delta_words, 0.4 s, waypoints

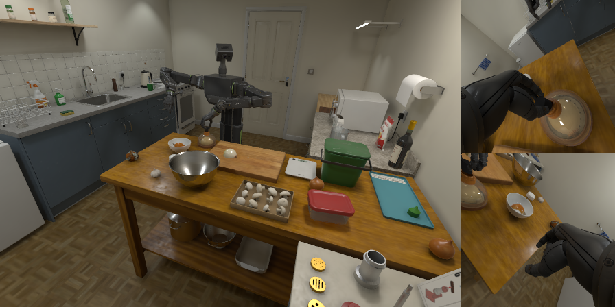R -431 499 1635, 0 100 -1, -5 -1 -100, 26, tips 13 13 105, 12 65 105, 5 36 62, -9 34 55, -18 32 50. L -151 556 1486, -5 100 3, 100 5 7, 19, tips 13 -22 105, 18 -52 105, 4 -54 105, -11 -47 102, -23 -49 92. Base. Camera 693, 2 46 89, 100 -3 0

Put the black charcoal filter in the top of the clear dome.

R right 0 close 1t500500500i500500500m500500500r500500499l500500500 L left 2 down 3 tipnear 1 tipright 2 close 15t502488497i500510497m500501500l500500500 B500500500
